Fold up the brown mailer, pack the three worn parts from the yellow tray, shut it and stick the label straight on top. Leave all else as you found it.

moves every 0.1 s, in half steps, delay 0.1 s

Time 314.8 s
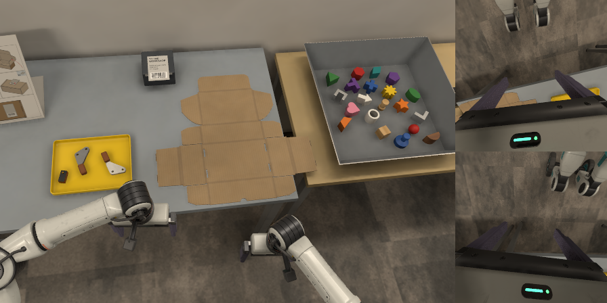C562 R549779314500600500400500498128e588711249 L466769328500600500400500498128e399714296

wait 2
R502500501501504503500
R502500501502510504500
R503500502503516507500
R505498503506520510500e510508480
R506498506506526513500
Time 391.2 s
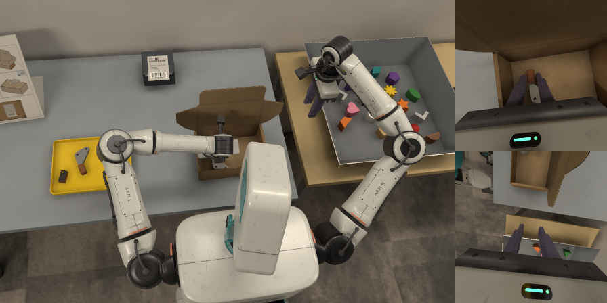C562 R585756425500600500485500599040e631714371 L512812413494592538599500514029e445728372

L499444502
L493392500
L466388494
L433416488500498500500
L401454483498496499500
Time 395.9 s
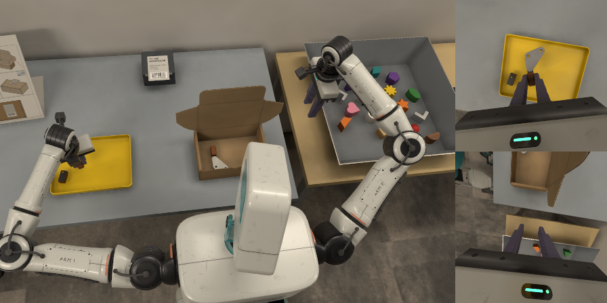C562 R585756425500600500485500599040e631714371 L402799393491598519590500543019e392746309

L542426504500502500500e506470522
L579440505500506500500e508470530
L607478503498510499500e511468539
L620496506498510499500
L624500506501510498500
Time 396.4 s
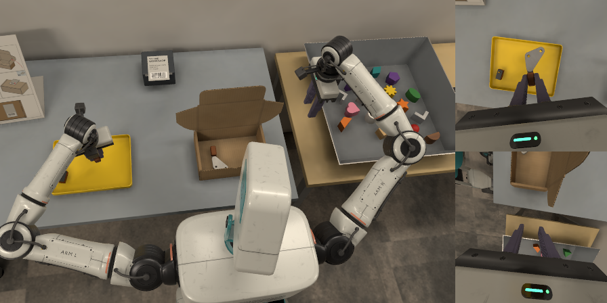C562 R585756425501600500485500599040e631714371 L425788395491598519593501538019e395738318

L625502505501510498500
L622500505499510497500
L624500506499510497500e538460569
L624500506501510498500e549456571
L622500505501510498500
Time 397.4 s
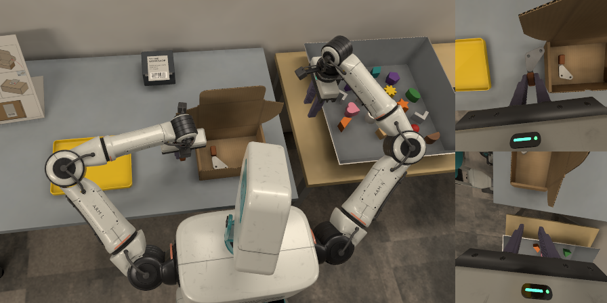C562 R585756425501600500485500599040e631714371 L496788399495598520598501520019e426719356

L622500522501510498500
L620498525501508498500
L618498524
L617504526
L608524525
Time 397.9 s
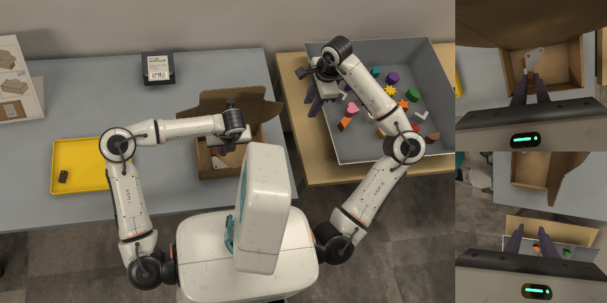C562 R585756425501600500485500599040e631714371 L525789405496598520599501515019e456718370

L593548520
L555582514
L518604509
L500586504
L497550501500502500510
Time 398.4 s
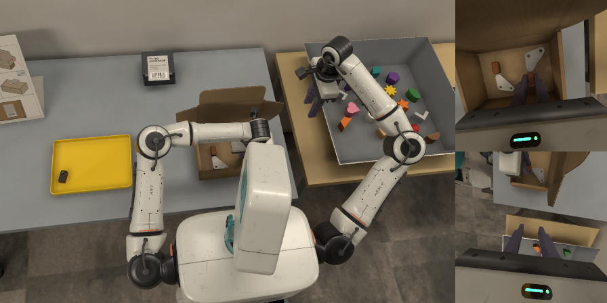C562 R585756425501600500485500599040e631714371 L539809407497598520599500515019e470728375

L499520502
L499506502
hold
hold
hold
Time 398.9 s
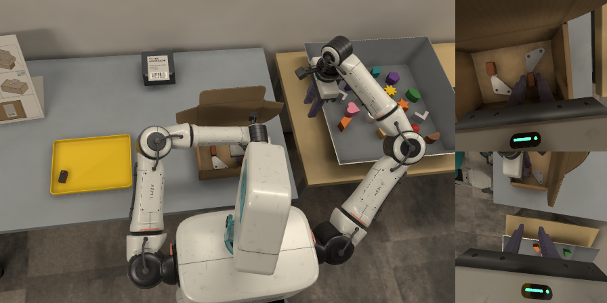C562 R585756425500600500485500599040e631714371 L539812407497598520599500514029e470729376

L500446500e497468489
L496394500
L470388496
L436414490500500500500
L403450487
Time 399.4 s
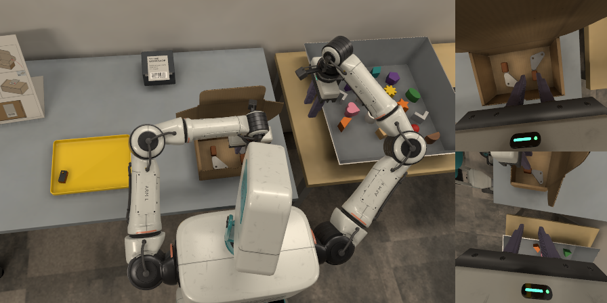C562 R585756425500600500485500599040e631714371 L529789406497598521599499514029e462718371

L384482484500496500503
L373500483499484502500
L371502482501470503507
L371502482501464503500
L370502481501462503509e413500443
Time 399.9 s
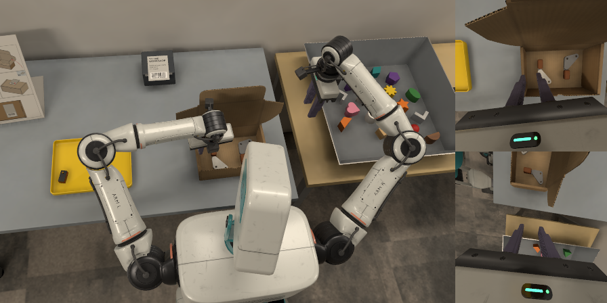C562 R585756425500600500485500599040e631714371 L498788402493597521595499532036e433717360

L369502482501462503500e416504438
L369502482501460503503e421512437
L369502482501460503500e426518433
L370502481501460503504
L371500482501460503500
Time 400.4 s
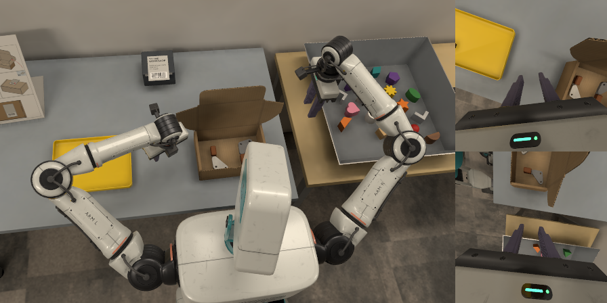C562 R585756425500600500485500599040e631714371 L463788397485597519577499564046e411722342

L370500483500462504503
L369502482501462505500
L369502482501460505504e460530434
L369502482500460504500e469528439
L369500482500462504503e474530445
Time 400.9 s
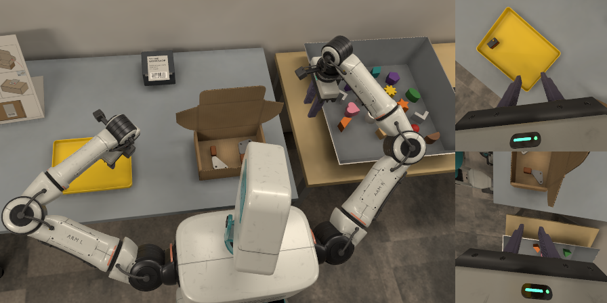C562 R585756425500600500485500599040e631714371 L428788392477596513549500587053e398731323

L369502482500462504500
L369502482501460505504
L369506482501458505500
L377512483500460504500
L417532488500474504500
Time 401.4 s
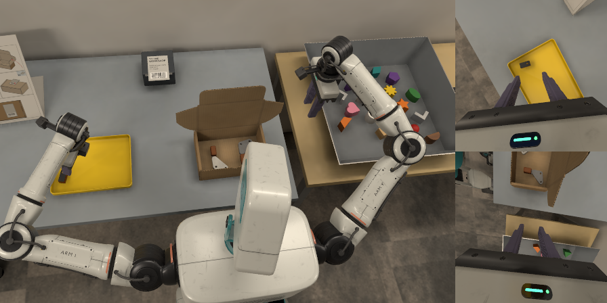C562 R585756425500600500485500599040e631714371 L393789387472596505515500599060e394739313

L457548493
L483536497
hold
hold
L499500502
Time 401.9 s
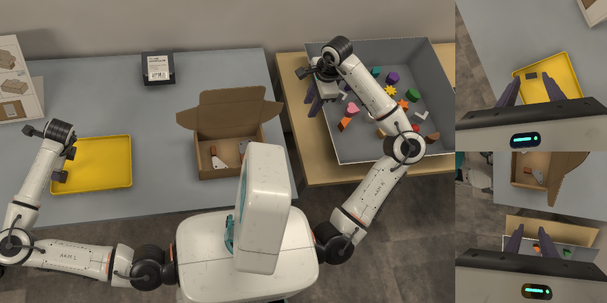C562 R585756425500600500485500599040e631714371 L388796386470595503511500599060e393742311

L499508502500500500504
L497544501
L497578498e498510492
L497574498e499508495
L498546499e498512499
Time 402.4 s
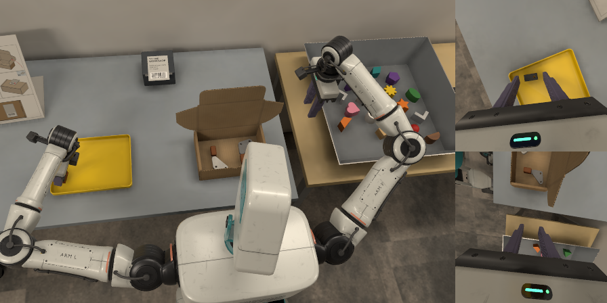C562 R585756425500600500485500599040e631714371 L387809386470595503511500599064e393744310

L500522500e499510502
hold
hold
L500500500500500500462
hold
hold
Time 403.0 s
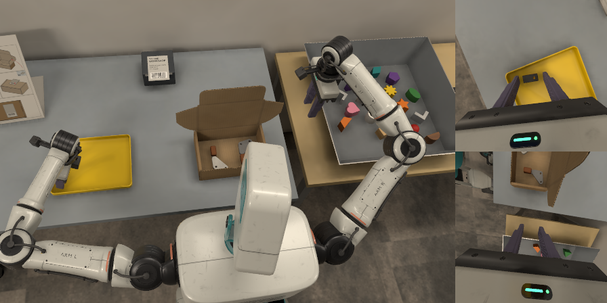C562 R585756425500600500485500599040e631714371 L387812386470595503511500599064e393745310

hold
hold
hold
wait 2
L500492500
L500454500
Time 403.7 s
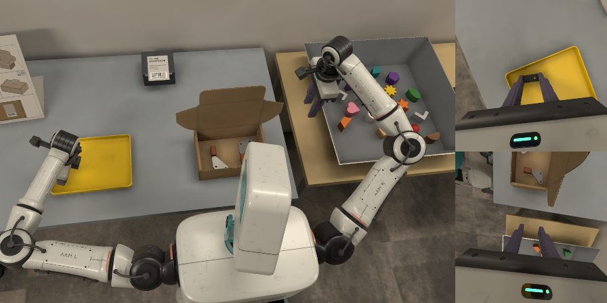C562 R585756425500600500485500599040e631714371 L387811386470595503511500599039e393745310

L500418500
L503438499
L500478500
hold
hold
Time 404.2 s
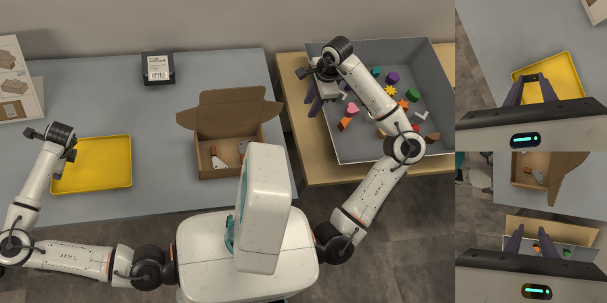C562 R585756425500600500485500599040e631714371 L387800386470595503511500599039e393743311

L520458502500506500500
L544424508500514500500e507466511
L580438515500526500500
L607476520500536500500
L620498521500542500500
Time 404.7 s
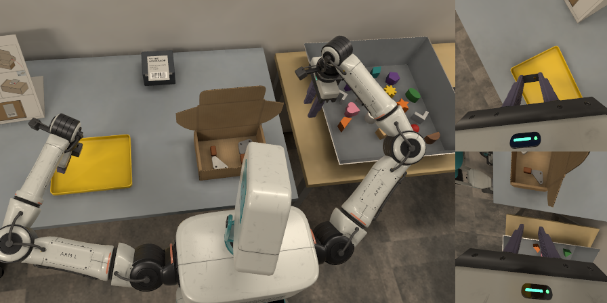C562 R585756425500600500485500599040e631714371 L400788388471595508525500597039e395737314

L622502522498544499500
L624502523498542499500
L624502523499542497500e524464549
L625500521501542498500e529462552
L627500522501542498500e535464558
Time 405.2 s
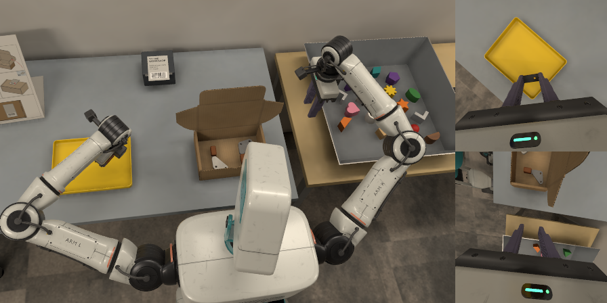C562 R585756425501600500485500599040e631714371 L437788395476595519564501577039e401728328

L626502524499544497500e542468562
L626502524499544497500e547470563
L626500524501542498500
L626500524501542498500
L626500524499544497500
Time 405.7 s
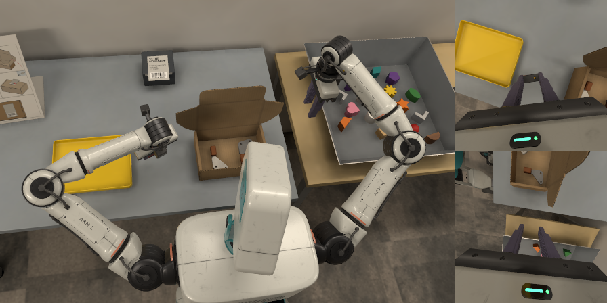C562 R585756425501600500485500599040e631714371 L471788401485595527589501545039e415720346

L626500524499542497500
L626500524501538498500e576484557
L626500524501534498500
L626498524501520498500
L621504523
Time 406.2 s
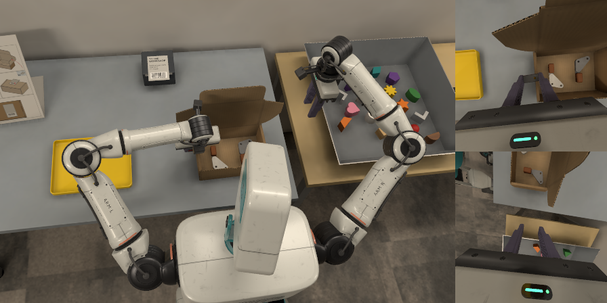C562 R585756425501600500485500599040e631714371 L501788406494596529599501516039e438716363

L613524521
L596546518
L557582513
L521604508e523540523
L502586504
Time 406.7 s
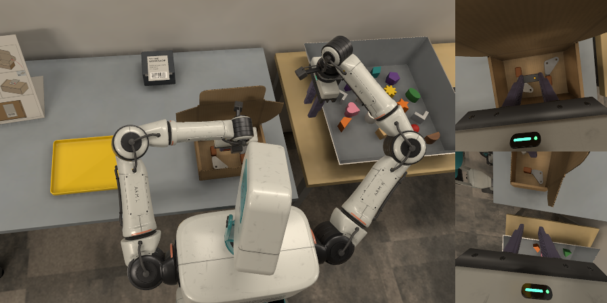C562 R585756425500600500485500599040e631714371 L525802410494596529599501515039e458723373

L500550500501502498511
L500522500
hold
hold
hold
